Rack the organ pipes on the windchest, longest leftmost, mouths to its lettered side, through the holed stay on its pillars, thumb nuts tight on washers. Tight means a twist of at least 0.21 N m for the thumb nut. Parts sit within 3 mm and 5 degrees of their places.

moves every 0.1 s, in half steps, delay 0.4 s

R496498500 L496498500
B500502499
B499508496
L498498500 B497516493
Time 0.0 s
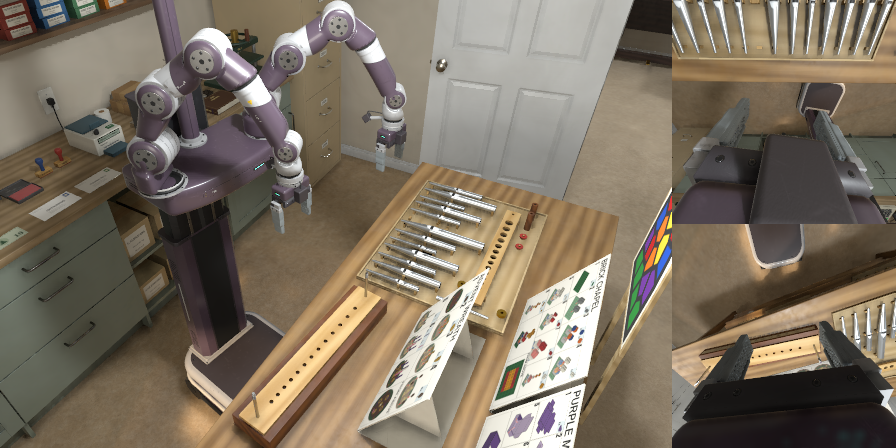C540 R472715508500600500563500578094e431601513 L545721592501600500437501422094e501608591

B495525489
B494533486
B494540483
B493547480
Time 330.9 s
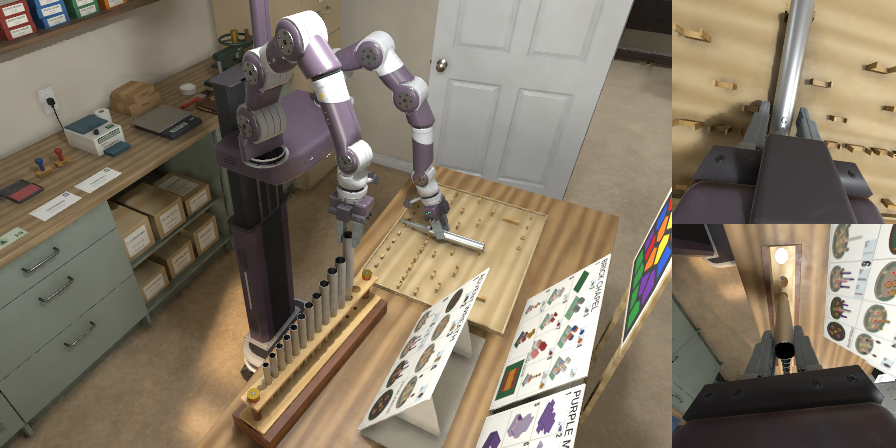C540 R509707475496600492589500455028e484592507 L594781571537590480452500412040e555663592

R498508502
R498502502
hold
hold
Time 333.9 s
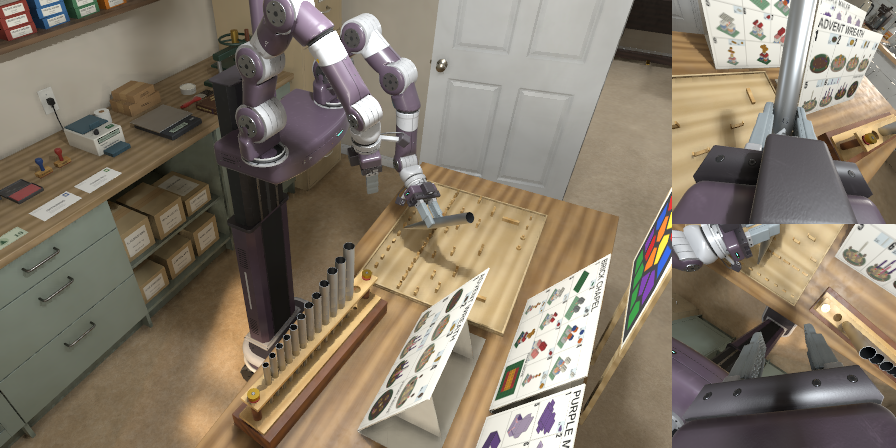C540 R523684513511596527516525405055e475580525 L572733529530533411410480462030e543647588

L390480502471542470500
L396490509474538472500
L419498511480528480500
L445500509487520487500
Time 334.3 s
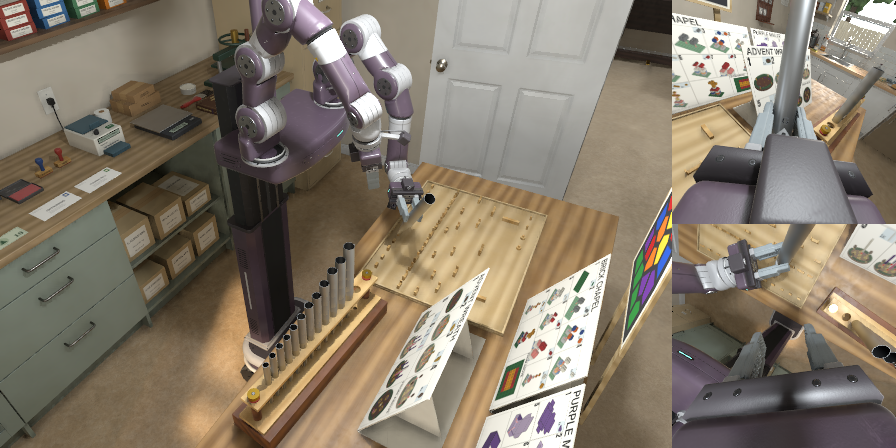C540 R524684515512595529513528405055e475580525 L551722523507507400400494493030e540652587

L472500506493510493500
hold
L498498502
hold
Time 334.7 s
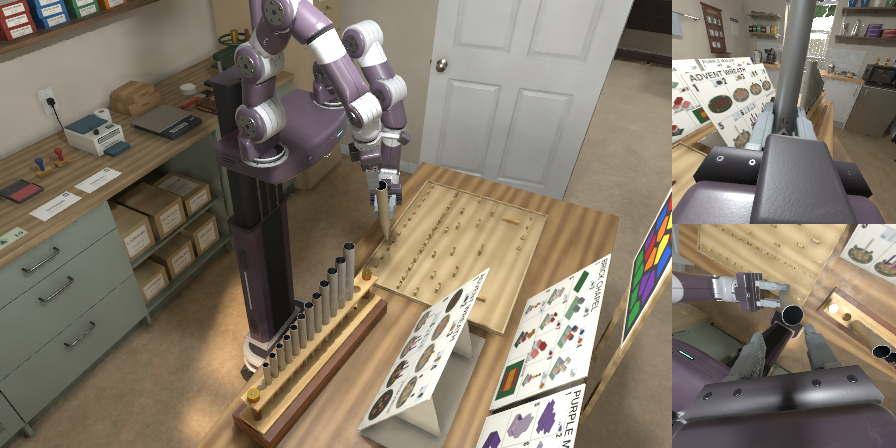C540 R524683515512595529513528405055e475580525 L533721524485492401402511514030e538657586

R498500502
R498512502500500498500
R498526504500498498500
R501538510
R503542514
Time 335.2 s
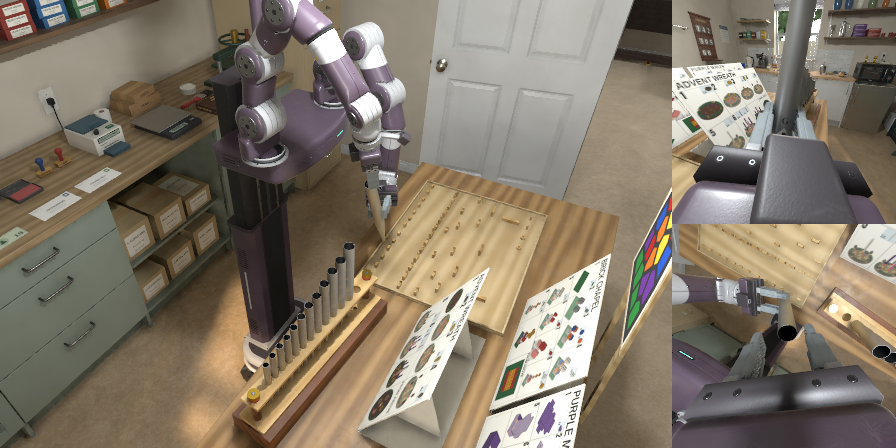C540 R524683515512595529513528405055e475580525 L530721524480490403403515518030e537659586

R503536514502500498500
R503528512500500498460
R501514506500500498460
R498504504500500500460
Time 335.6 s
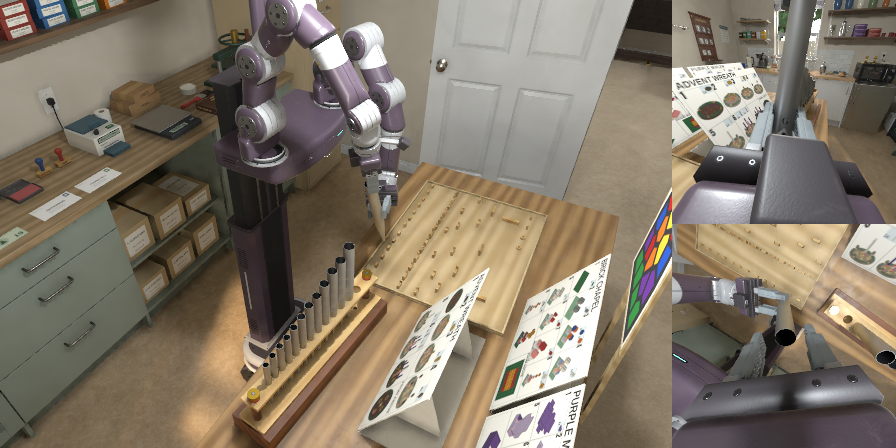C540 R524689515513595529514528405055e478582523 L530721524480490402403515518030e537659586

R498498502500500500482
R498498502 L498498502500500500515
hold
hold
